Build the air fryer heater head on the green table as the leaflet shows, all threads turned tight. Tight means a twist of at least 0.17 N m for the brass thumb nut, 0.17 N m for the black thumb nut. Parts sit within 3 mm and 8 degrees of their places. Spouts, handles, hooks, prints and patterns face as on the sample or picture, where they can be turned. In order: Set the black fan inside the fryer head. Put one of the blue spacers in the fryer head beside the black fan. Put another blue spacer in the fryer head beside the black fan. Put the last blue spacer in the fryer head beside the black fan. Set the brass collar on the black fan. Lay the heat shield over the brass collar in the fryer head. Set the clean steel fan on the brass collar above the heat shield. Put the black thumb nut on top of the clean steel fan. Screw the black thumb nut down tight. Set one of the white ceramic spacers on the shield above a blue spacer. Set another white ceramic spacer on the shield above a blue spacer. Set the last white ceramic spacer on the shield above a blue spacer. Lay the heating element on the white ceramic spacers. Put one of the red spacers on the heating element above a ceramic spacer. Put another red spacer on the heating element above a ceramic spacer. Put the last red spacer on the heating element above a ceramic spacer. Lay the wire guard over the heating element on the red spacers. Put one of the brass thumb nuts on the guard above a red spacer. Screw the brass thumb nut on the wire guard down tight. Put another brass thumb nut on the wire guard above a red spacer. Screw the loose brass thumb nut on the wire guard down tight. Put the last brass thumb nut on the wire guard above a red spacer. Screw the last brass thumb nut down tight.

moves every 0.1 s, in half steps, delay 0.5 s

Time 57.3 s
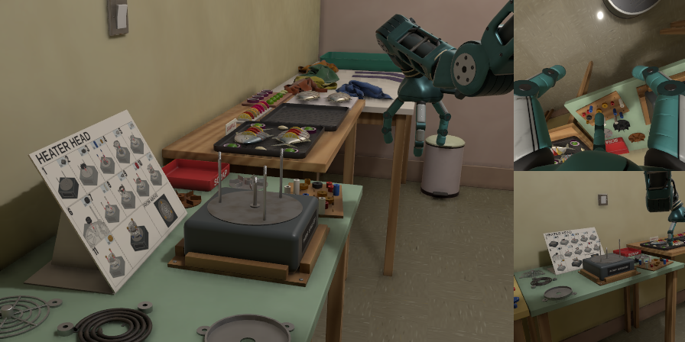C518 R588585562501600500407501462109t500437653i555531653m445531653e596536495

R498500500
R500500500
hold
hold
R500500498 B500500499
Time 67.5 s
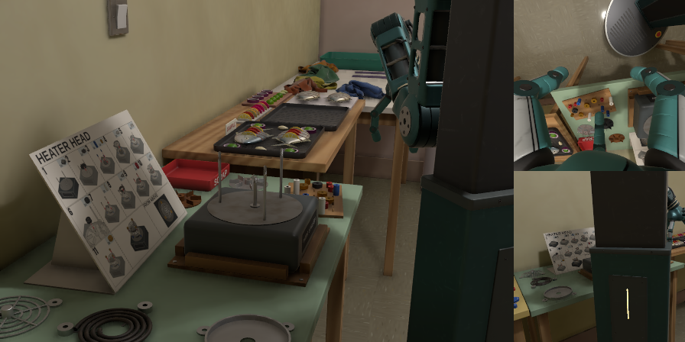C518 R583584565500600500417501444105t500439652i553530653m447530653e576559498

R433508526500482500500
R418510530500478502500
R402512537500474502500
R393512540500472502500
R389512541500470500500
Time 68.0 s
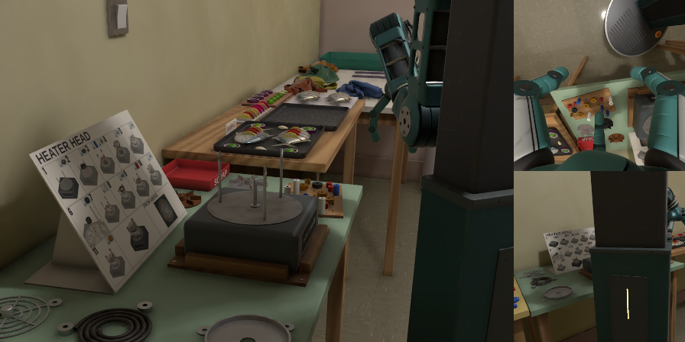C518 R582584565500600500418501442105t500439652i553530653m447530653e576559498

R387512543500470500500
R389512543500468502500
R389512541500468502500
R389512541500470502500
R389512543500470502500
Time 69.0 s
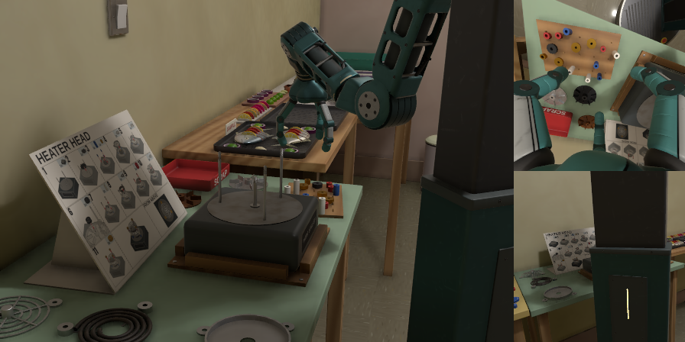C518 R529590585501600500455500411105t500439652i553530653m447530653e559555520

R460504516502488502500
R481502509500494502500
hold
R502500500
hold
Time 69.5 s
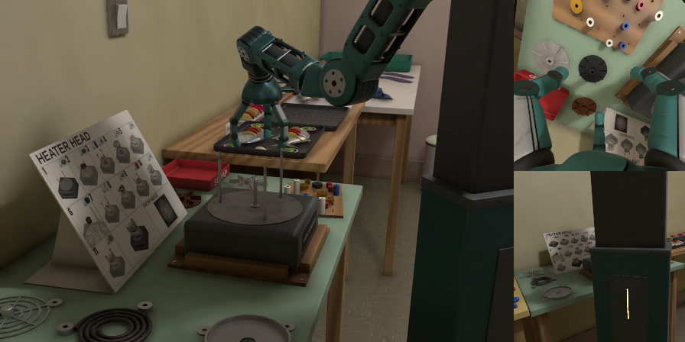C518 R503593595501600499479500402105t500439652i553530653m447530653e544546531

hold
hold
R500494500500498500500
R502494502500496500500
R502526502500496500500
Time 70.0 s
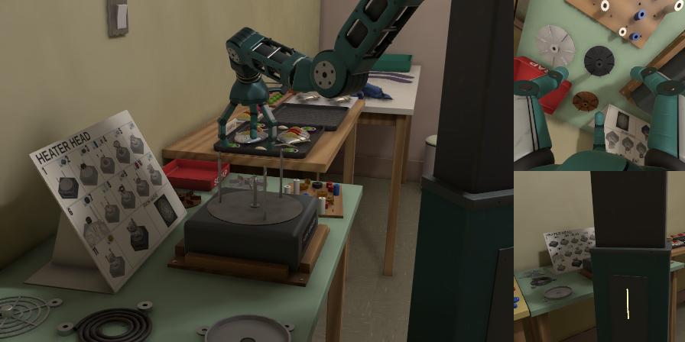C518 R497594597500600500484500401105t500439652i553530653m447530653e541544534

R502564502500494500500
R502580500500494500500
R500574500502496500500
R500558500502496500500
R500540500
R500520502
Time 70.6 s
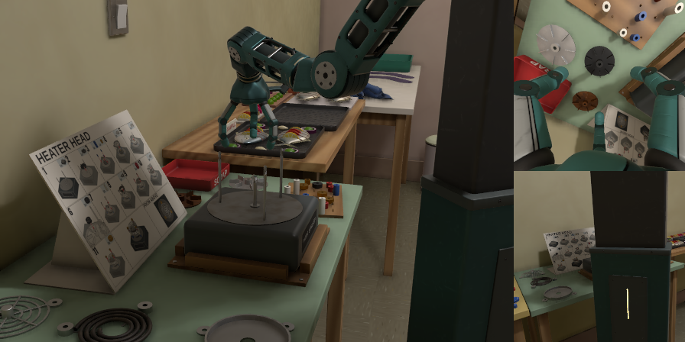C518 R497595597500600500486500401105t500439652i553530653m447530653e541544533

hold
hold
hold
R500504498
R500516498e502518500
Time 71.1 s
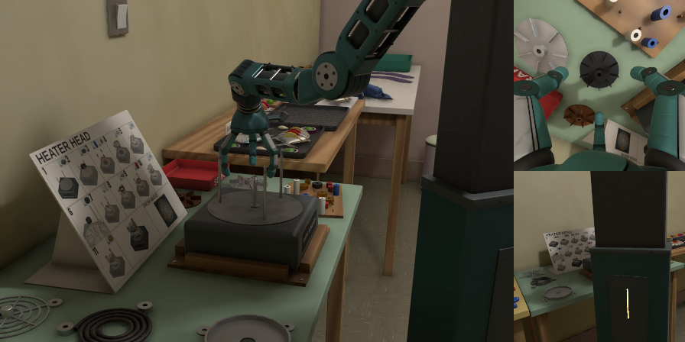C518 R498612597501600500490500400105t500439652i553530653m447530653e542544533

R500530500e502534500
R500534500e502540500
R500524500e502528500
R500510500
R500502500
hold
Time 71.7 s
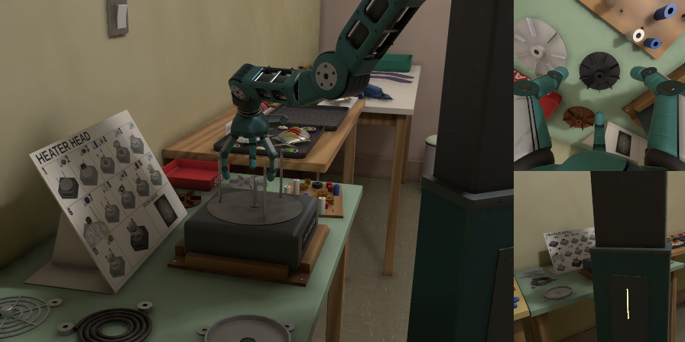C518 R498614597500600500490500400105t500439652i553530653m447530653e541545533

hold
hold
R500514500
R500526500498498502500
R500536500
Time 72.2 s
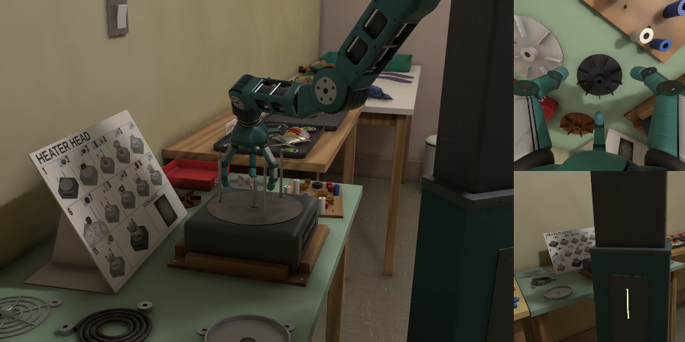C518 R498620597500600500490500400105t500439652i553530653m447530653e542551533

R500538500
R500532500
R500524500
hold
hold
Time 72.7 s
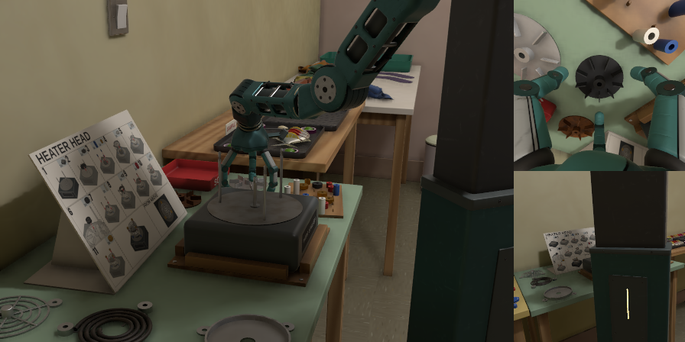C518 R498623597500600500491500400105t500439652i553530653m447530653e541551534

R500500500
hold
hold
Rt500505500i499499499m501499499
Rt500507500i497498499m503498499
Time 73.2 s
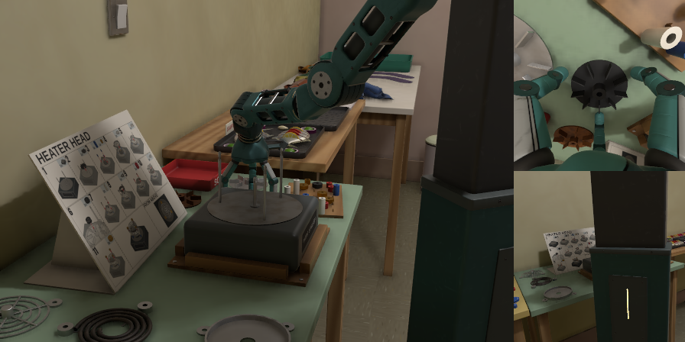C518 R498630597499600500491500400105t500439652i553530653m447530653e540549536

Ri496498500m504498500
Rt500502500i495497500m505497500
Ri495497500m505497500
Ri496497500m504497500
Rt500503500i495497500m505497500
Rt500504500i499500500m501500500
Rt500501500
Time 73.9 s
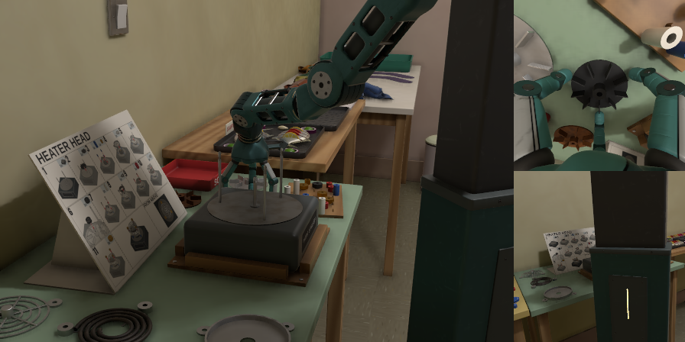C518 R498630597499600500491500400096t500446652i550529652m450529652e540549536

Rt500504500i494496500m506496500
Rt500508500i487493499m513493499
Rt500512499i483490498m517490498
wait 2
R500496500
R500482500e500484500
R500466500e500466500
R500452500e502458498
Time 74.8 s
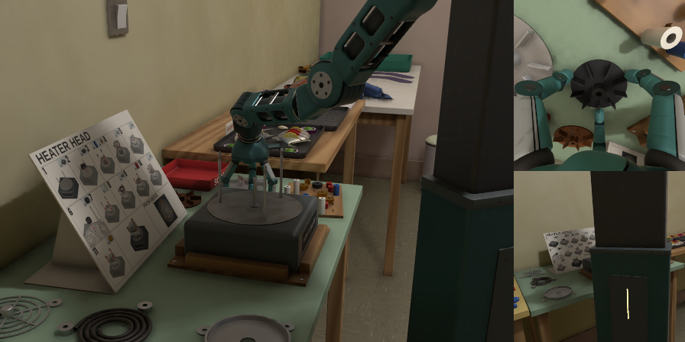C518 R498630597499600500491500400087t500447653i545526653m455526653e540549536

R502448498e503460495
R500450498e502458498
R500460500e498454500
R500476500e495458505
hold
hold
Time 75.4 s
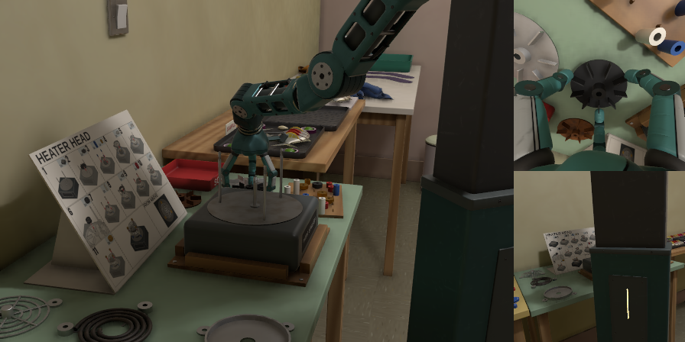C518 R498623597499600500491500400087t500447653i545526653m455526653e540544535

hold
hold
hold
R501482494502498500500
R501464482502494498500
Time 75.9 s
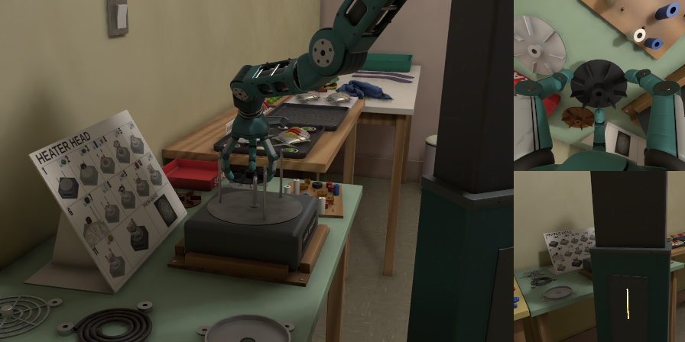C518 R498615597499600500491500400087t500447653i545526653m455526653e540534536

R502450459500490498500
R503444439500486500500
R503440425500484500500
R504438419500484500500
R504438417498484500500
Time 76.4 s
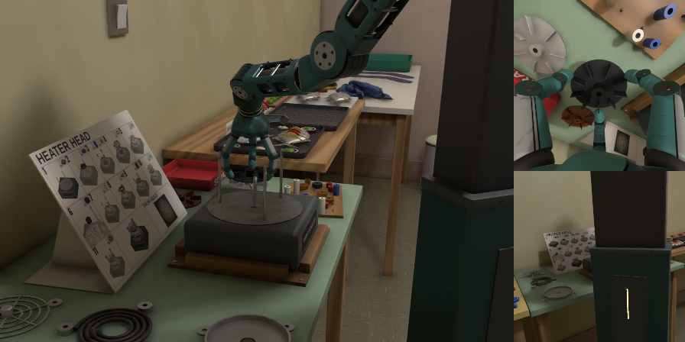C518 R498613596500600500492500400087t500447653i545526653m455526653e540535535

R504440417498484500500
R504440417498484498500
R504440417498484498500
R504442415498484498500
R503446413500484498500
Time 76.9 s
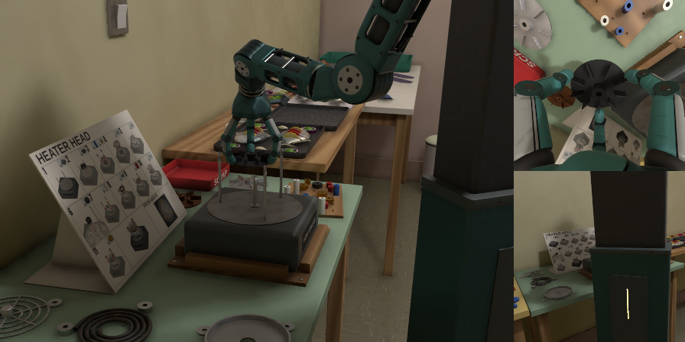C518 R498597579500600501505501400087t500447653i545526653m455526653e550544521

R503452409500484500500
R504464404498484500500
R504482404498484498500
R503502409498484498500
R502532429498484500500
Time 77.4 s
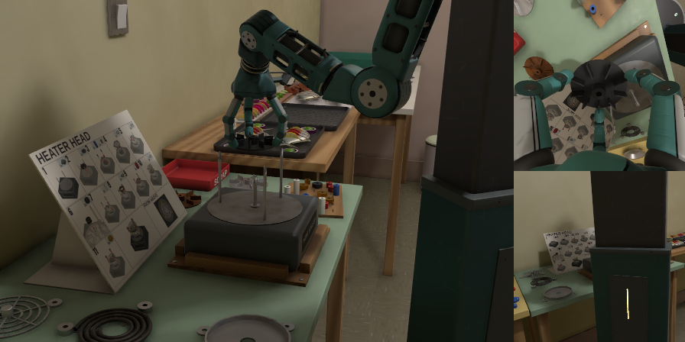C518 R500582557500600501519501402087t500447653i545526653m455526653e556548510

R502552455498484500500
R503552477498488500500
R501538492498492500500
R500522498
R498508500500500500500
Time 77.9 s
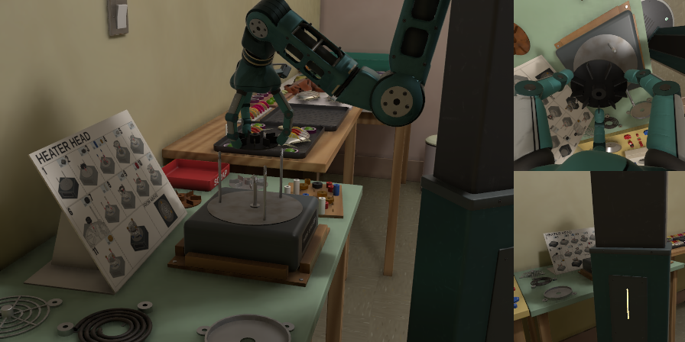C518 R501577532500600501534501406087t500447653i545526653m455526653e562550503

hold
hold
R502506500
R502514500
R502518500
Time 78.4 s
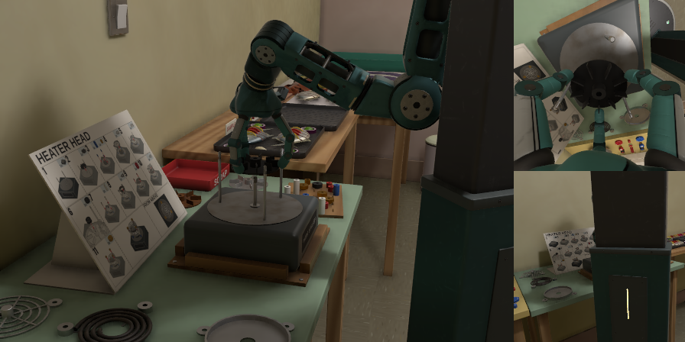C518 R501587528500600500541500409087t500447653i545526653m455526653e569551500

R500516500
R500514500
R500512500
R500512500
R500510500
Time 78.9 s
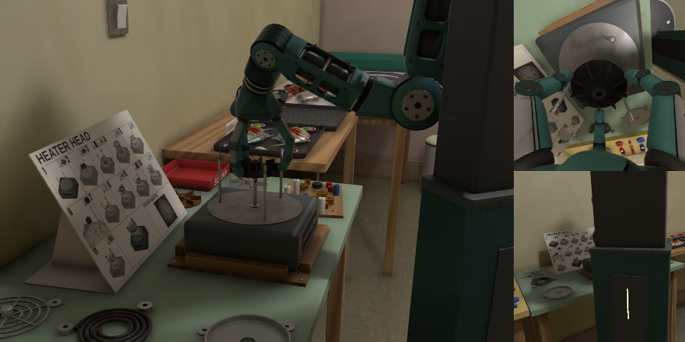C518 R501589528500600500541500409087t500447653i545526653m455526653e570551500

R500506500
hold
hold
R500516500i484492498m516492498
R500534500
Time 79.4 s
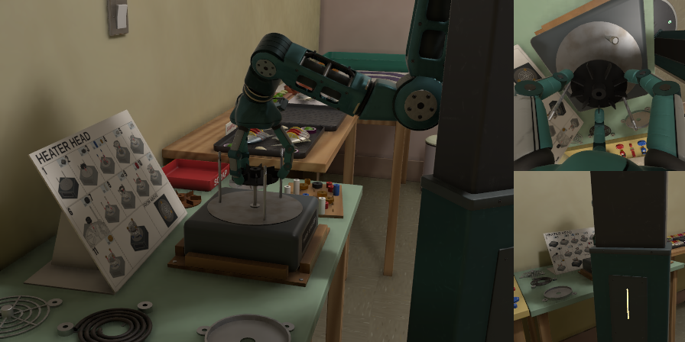C518 R501592528500600500541500409087t500447653i545526653m455526653e571551500

R502548500i484492498m516492498
R502550500i484492498m516492498
R502544500i484492498m516492498
R500532500i484492498m516492498
R500518500i485493498m514493498
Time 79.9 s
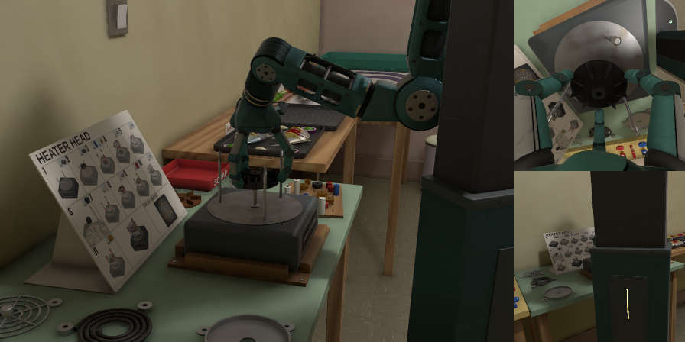C518 R501595528500600500541500409087t500447653i545526653m455526653e571551500

hold
hold
hold
R500498502t500506499i492496499m508496499
Rt500501500i500500501m501500500
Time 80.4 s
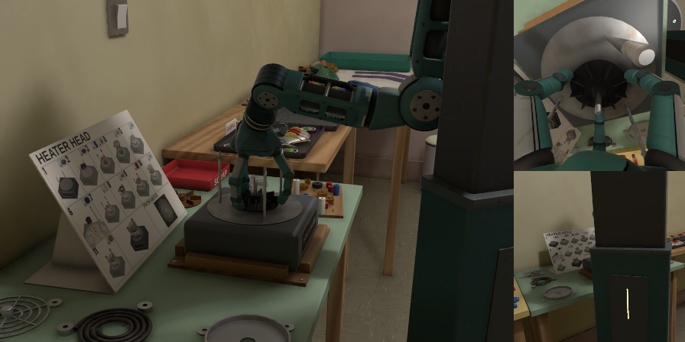C518 R501605528500600500541500409086t500447653i544526653m456525653e573551500

R498496500t500499500i501501500m499500500
R498492500t500498500i501501500m499501500
R500482500t500498500i501501499m499501500
R500468500t500497500i502501500m498501500
R500452500t500495500i506503500m494503500
R500442500t500497500m495503500
R500450500
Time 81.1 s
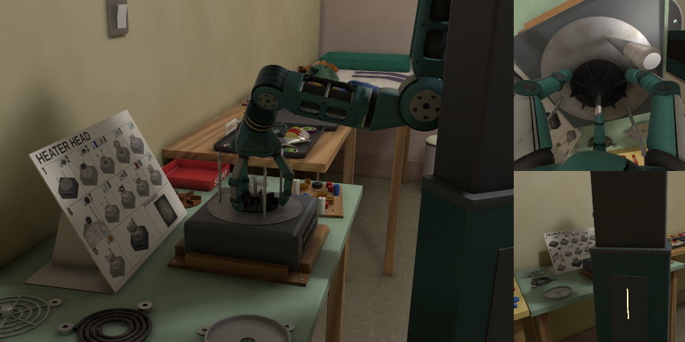C518 R501606528500600500541500409090t500445653i546526653m454527653e573551500

R500464500
R500482500
R500494500
hold
hold
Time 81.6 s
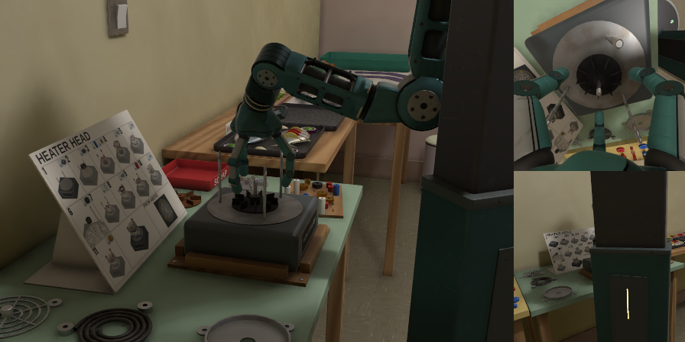C518 R501595528500600500541500409101t500440652i551529653m449529653e572551500

R503480508500502500500t500507500i496498500m505497500
R509460519500504500500t500512500i491495500m510494500
R520444540500506500500t500512500i490494500m510494500
R531440558500506500500t500510500i490494500m510494500
R542450577500508500500t500511500i490494500m510494500
R547470588500510500500t500511500i490494500m510494500
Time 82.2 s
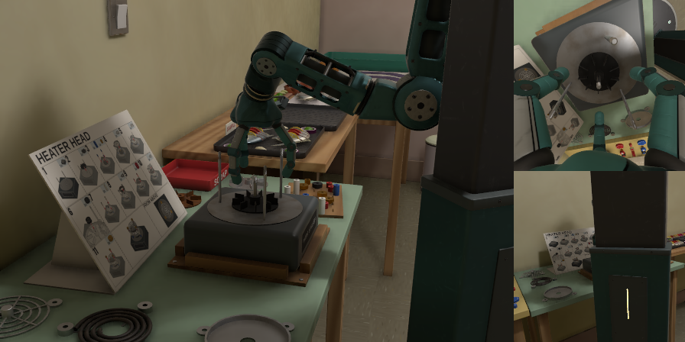C518 R501591528500600500541500409102t500441652i552530653m448530653e571551500

R548504590500510498500t500512500i489494500m510494500
R545532588502510498500t500512500i489494500m511494500
R542556581502510500500t500512500i489494500m511494500
R539568575502510500500t500512500i489494500m511494500
R537574571502508500500t500505500i493496500m506496500
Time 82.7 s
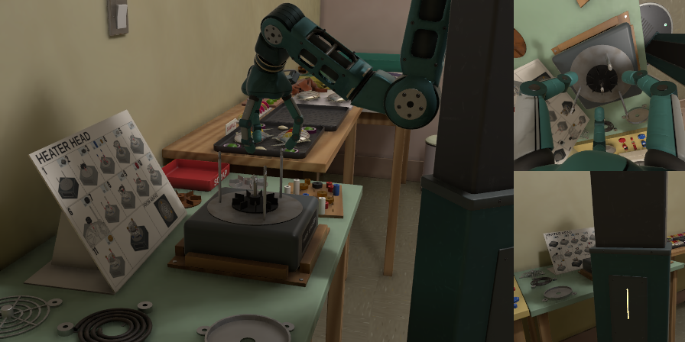C518 R506579537500600500537500407076t500454653i541524653m460523653e568551502

R537574571502508500500t500505500i495497500m505497500
R537576571502508500500t500503499i497498499m503498499
R537576571502508500500t500507498i493496497m507496497
R534572566502508502500t500502499i497498499m502499499
R528566556502506502500t500499501i499500501m500500501
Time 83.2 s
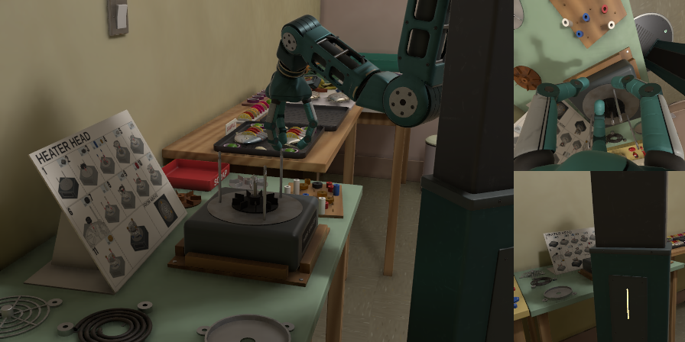C518 R519587562500600499527499404037t500475653i524514653m476514653e570551504

R519556536502506500500t500497501i502501501
R509542519
R503524506
hold
hold
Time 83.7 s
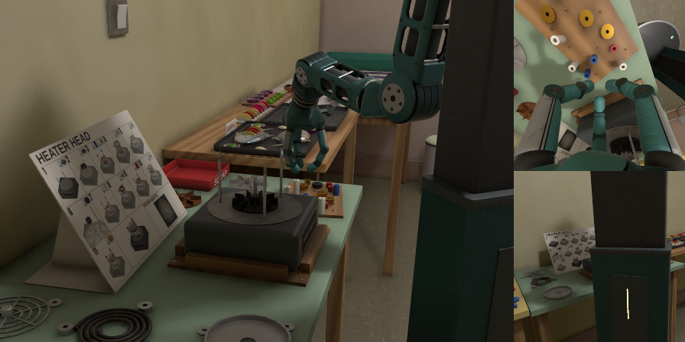C518 R529606581500600499520499402020t500482651i516509651m484509651e569550509

hold
R500512500
R500526500
R500536500
R498538500
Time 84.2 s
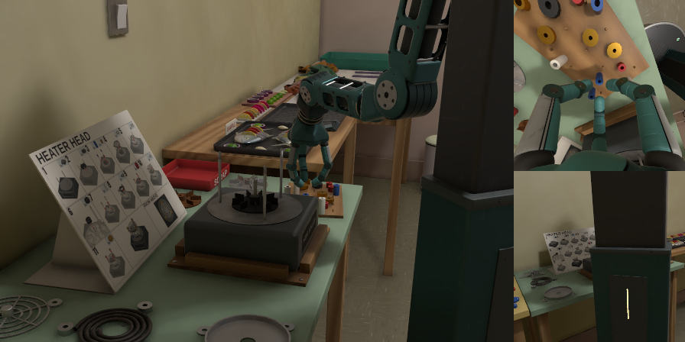C518 R532615586500600500517500402025t500479652i518510652m482511653e568550512

R500532500
R500524500
R500514500
hold
hold
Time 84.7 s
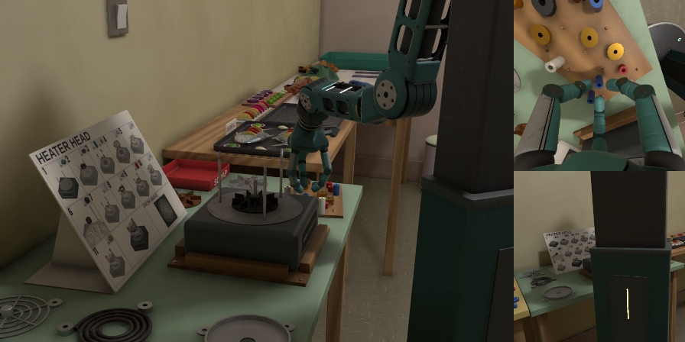C518 R532620586500600500517500402025t500479652i518510652m482511653e568550513

hold
Rt500505500i496498500m505497499
hold
Rt500505500m505497500
Rt500505500i496498500m504498500
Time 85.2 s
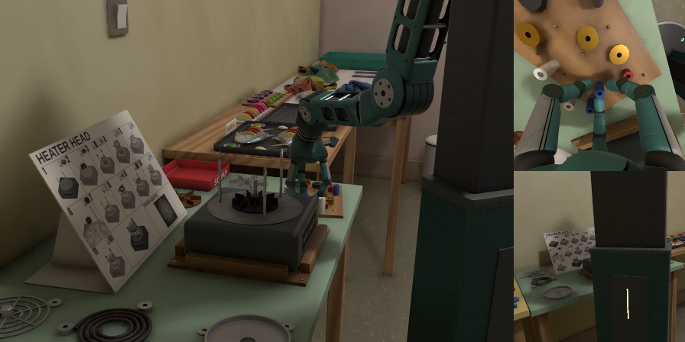C518 R531625586500600500517500402025t500479652i518510652m482511653e567549514

Rt500505500i496498500m504498500
Rt500505500i496498500m504497500
Rt500502499i498499499m503498499
Rt500505496i492496495m508495495
Rt500509494i487493492m513493491
Rt500511494i486492492m514492491
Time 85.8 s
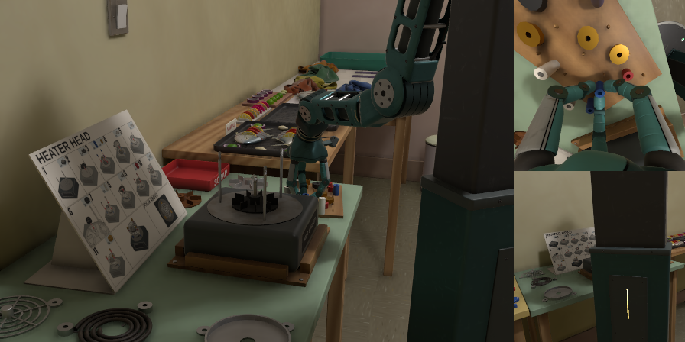C518 R532625586500600500517500402014t500485652i514508652m487508653e567549514

R500488500t500510495i487493493
R500468500m513493493
R495444495500496500500
R490424487498490500500
R478412477498484500500
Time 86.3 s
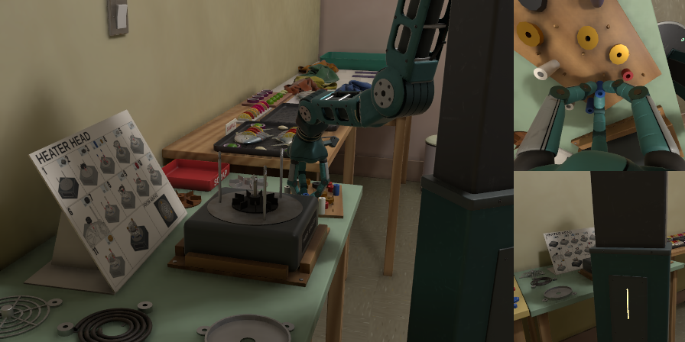C518 R532625586500600500517500402010t500487652i512507652m489507652e567549514

R466412463500480500500
R454422450500476500500
R445432441498476500500
R440442434498474500500
R437452430498474500500
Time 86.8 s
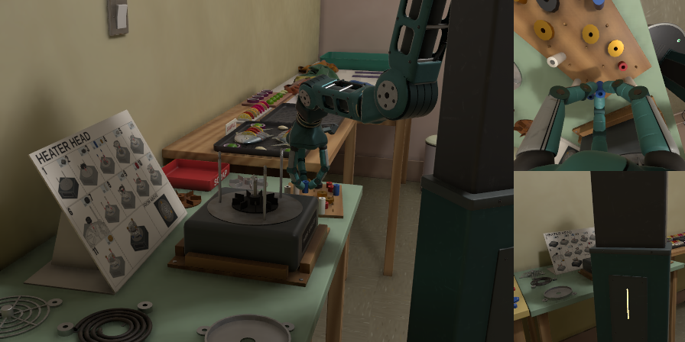C518 R531615585500600500521500402010t500488652i512507652m489506652e568550511

R435458427498474500500
R433458427500474500500
R431458427500474500500
R433460427498474500500
R433460427498474500500
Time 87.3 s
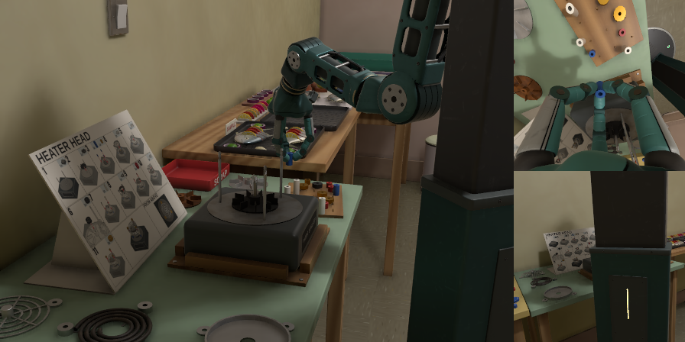C518 R518595572500600500540500409010t500488652i512507652m489506652e569550507

R433460429498474500500
R438462432498476500500
R444466437498478500500
R454470448498482500500
R466478464498486500500
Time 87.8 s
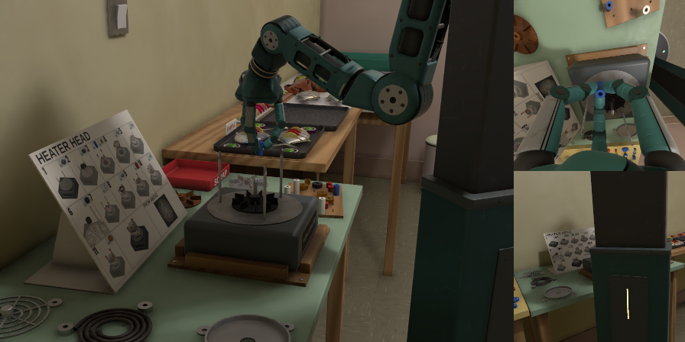C518 R501584552500600501561500421010t500488652i512507652m489506652e564550506

R481488479
R493496491500496500500
hold
R500500502498500502500
hold
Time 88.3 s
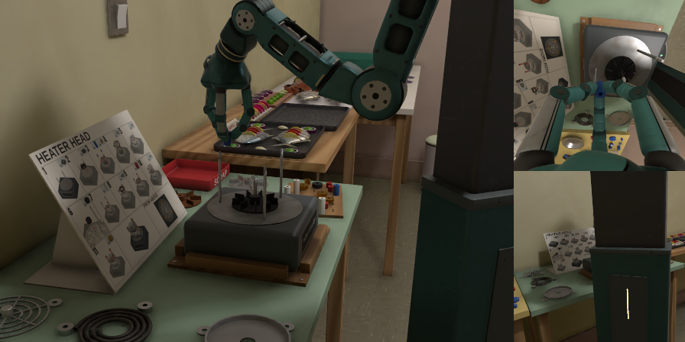C518 R485574535500600500576500435010t500488652i512507652m489506652e554548506

hold
R500510502
R501520504
R501522504
R500516502
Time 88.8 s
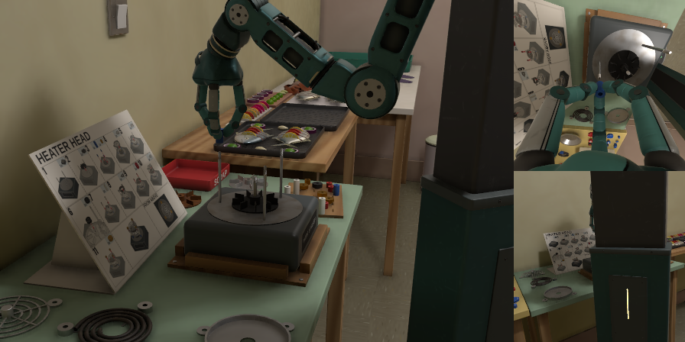C518 R483573533500600500579500438010t500488652i512507652m489506652e552547506

R498514502502500500500
R500512500
R500512500
R500510500
R500506500
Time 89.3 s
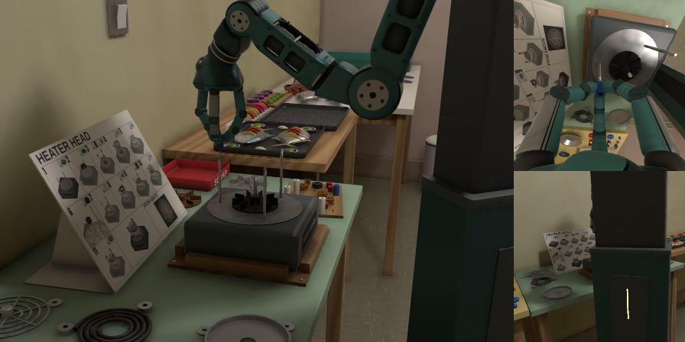C518 R483576533500600499579500438010t500488652i512507652m489506652e553548506

hold
Rt500509496i487492492m513493492
hold
R500504500
R500522500
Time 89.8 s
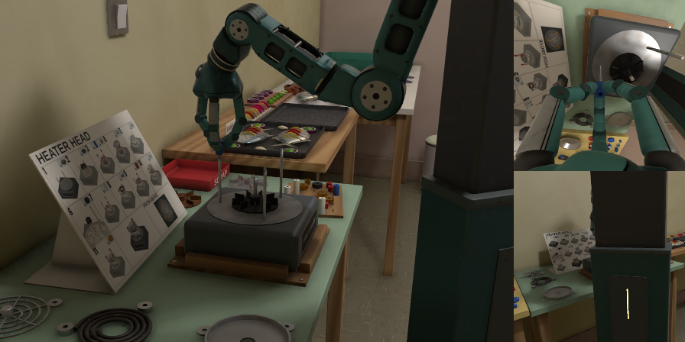C518 R482579533500600500579500438010t500488652i512507652m489506652e554548505

R500544500
R502560500
R500568500
R500572500
R500570500
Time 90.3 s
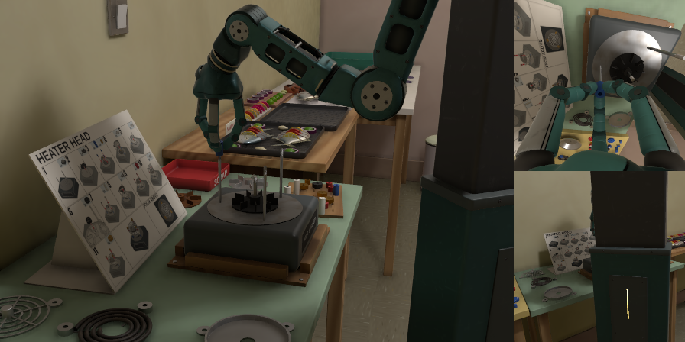C518 R482580533500600500579500438010t500487652i512507652m489506652e555548505

R500558500
R500542500
R502524500
hold
hold
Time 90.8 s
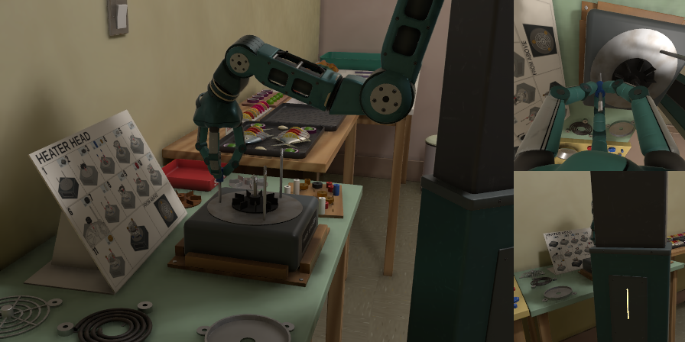C518 R482595533500600500579500438010t500487652i512507652m489506652e559549504

hold
R500498500t500507497i490494495m510494495
Rt500502499i497498498m503498498
R500496500t500499500i501500500m499500500
R500492500t500499500i501501500m499501500
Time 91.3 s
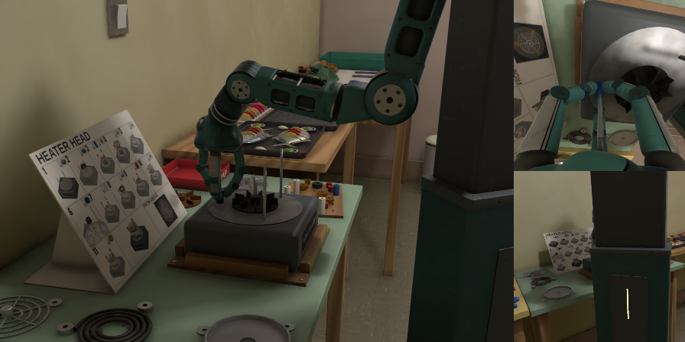C518 R483605533500600500579500438010t500487652i512507652m489506652e560549504

R500478500t500498500i501501500m499501500
R498460500t500498500i502501500m498501500
R500434500t500495500i504502500m496502500
R500414500t500495500m496502500
R500408500
R500414502500504498500m498501500
R505434505498516498500t500499500
